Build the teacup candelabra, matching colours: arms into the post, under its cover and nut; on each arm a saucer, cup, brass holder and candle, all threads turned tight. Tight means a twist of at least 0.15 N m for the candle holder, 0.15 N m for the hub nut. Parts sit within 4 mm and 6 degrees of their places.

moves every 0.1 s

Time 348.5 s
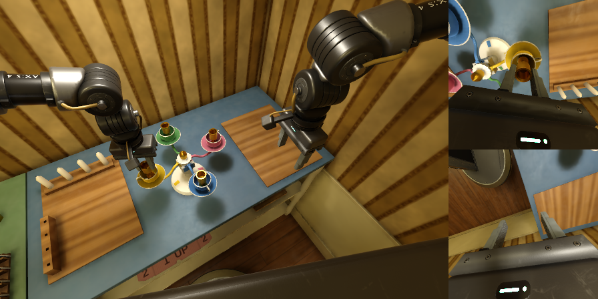C553 R543614329500600500462500592070e599520328 L438640336500600500400500490030e389545310

L499504499
hold
hold
hold
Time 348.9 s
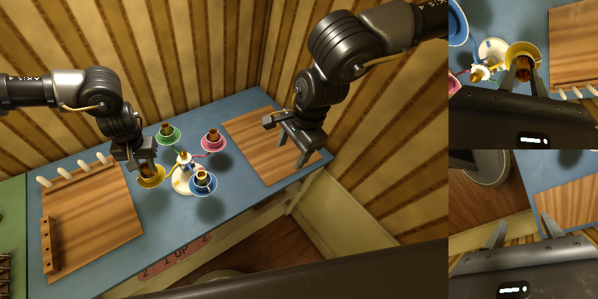C553 R543614329500600500462500592070e599520328 L438641336500600500400500490030e389546310

L500501500
L500503500500504500500
L501503500500523500500
L500501500500544501500
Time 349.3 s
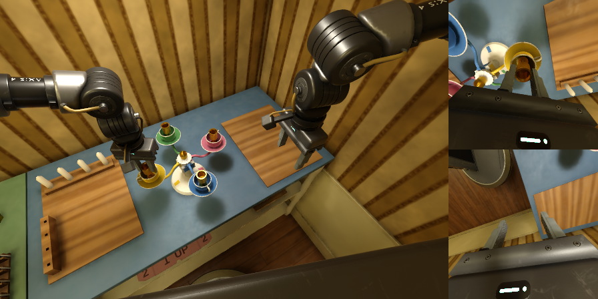C553 R543614329500600500462500592070e599521328 L438642336500600500401500513030e389546310

L501500500500554501500e506490503
L501500500500556500500
L501500500500556500500
L501500500500556500500e506490502
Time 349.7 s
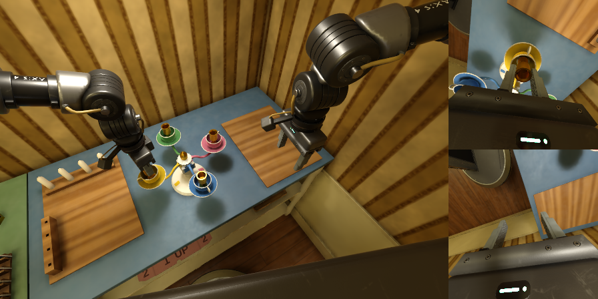C553 R543615329500600500462500592070e599521329 L438643336500600500441500581030e391544311

L501500499500556500500
L501500499500557500500
L501500499500557500500e505489501
L501500499499557500500
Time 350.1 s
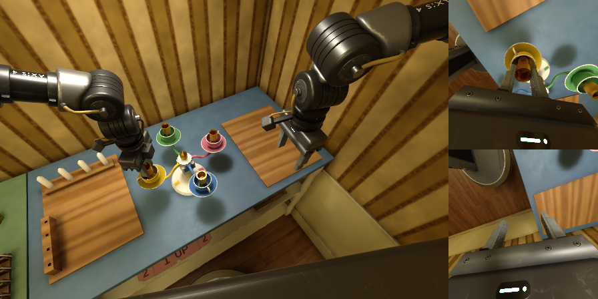C553 R543614329500600500462500592070e599521329 L438642336500600501520499598030e393539311

L500500499499557501500
L500500499500557501500
L500500500500557500500e503498501
L499500500500556500500
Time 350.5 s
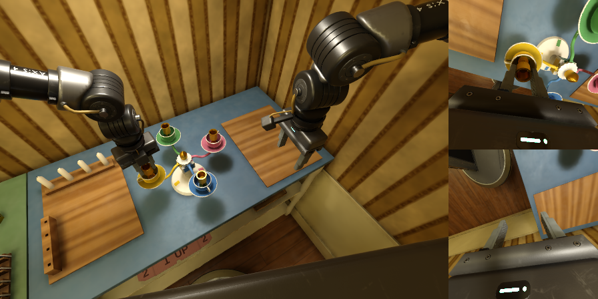C553 R543614329500600500462500592070e599521329 L438642336500600500586500551030e395536312

L499501500500556500500e500499500
L499500500500556501500e499502500
L499500500500557501500
L499500500500556500500e500500500
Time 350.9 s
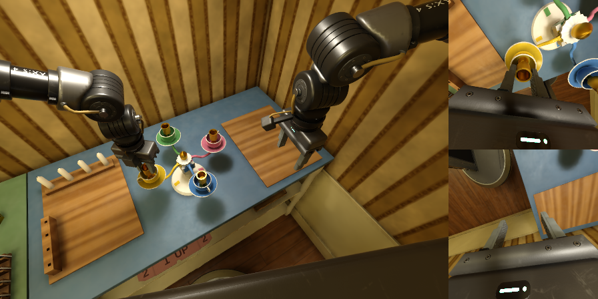C553 R543615329500600500462500592070e599521329 L438642336500600500596500471030e395536312

L499500500500556500500
L499500500500556500500e501497500
L500499500500557500500e500501500
L500499500500557501500
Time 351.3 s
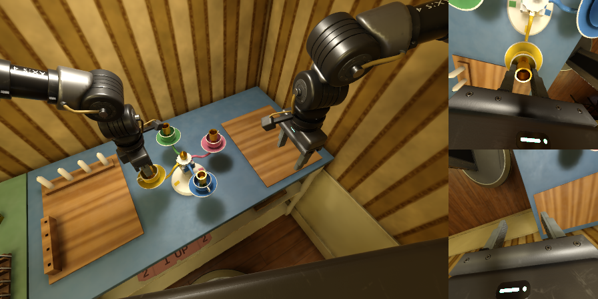C553 R543614329500600500462500592070e599521329 L438642336500600500544500410030e395535312

L500498500500557500500e500500500
L500497500500557500500
L499497500500557500500
L499497500500557500500
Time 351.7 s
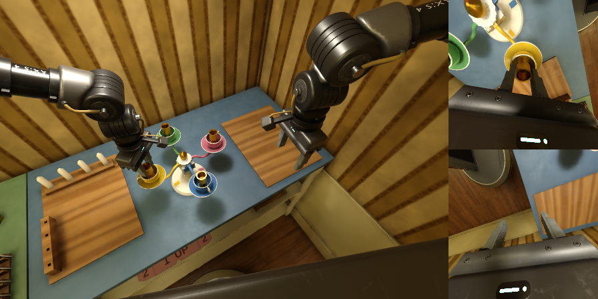C553 R543615329500600500462500592070e599521328 L438642336500600500464500407030e396534312

L499496500500557500500
L500495499500553500500
L500495499500533500500
hold
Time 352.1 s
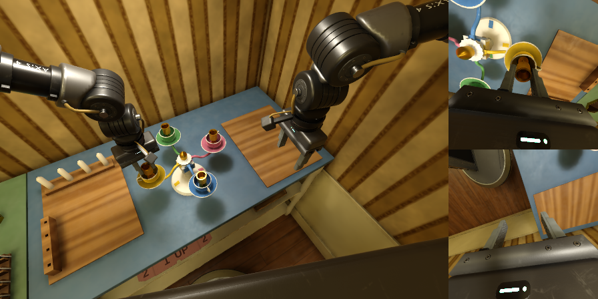C553 R543615329500600500462500592070e599521328 L438642336500600499417499444030e398531312

L499496499
L499496499501500500500
hold
hold
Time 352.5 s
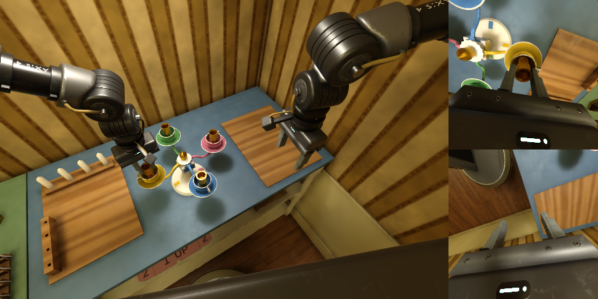C553 R543615329500600500462500592070e599521328 L438642336499600500416500445030e398531312

L499496499500500499510
L499496499500500499509
hold
hold
